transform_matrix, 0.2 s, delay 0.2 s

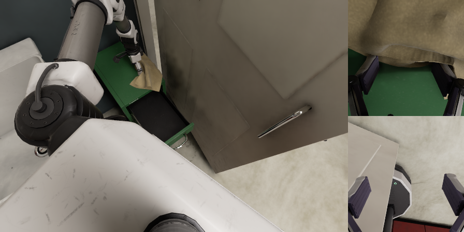R 563 -248 763, 0 0 -100, 0 -100 0, 96. L 473 573 628, -5 2 -100, -40 -92 0, 77. Camera 101 35 1421, 31 23 -92, 60 -80 0
right matrix: 1.000 0.000 -0.001 0.563 0.000 -1.000 -0.002 -0.248 -0.001 0.002 -1.000 0.763; gripper: 0.096
left matrix: 0.917 -0.396 -0.049 0.473 -0.396 -0.918 0.024 0.573 -0.054 -0.003 -0.999 0.628; gripper: 0.077

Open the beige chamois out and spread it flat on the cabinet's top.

right matrix: 1.000 0.000 -0.001 0.563 0.000 -1.000 -0.001 -0.248 -0.001 0.001 -1.000 0.763
left matrix: 0.979 -0.196 -0.056 0.506 -0.196 -0.981 0.010 0.561 -0.057 0.001 -0.998 0.625; gripper: 0.076
